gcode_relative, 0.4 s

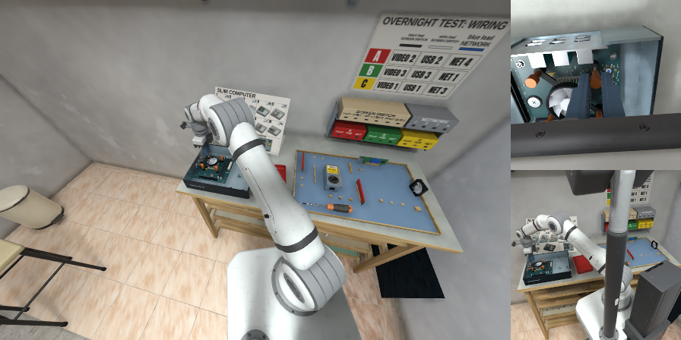R 667 310 921, 0 -1 -100, 94 -33 0, 12. Base. Camera 0 141 1536, 64 -8 -76, -12 -99 0

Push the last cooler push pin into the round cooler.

G91 G1 X-0.7 Y0.2 Z-11.5 A0.0 B0.0 C0.0 S0.0
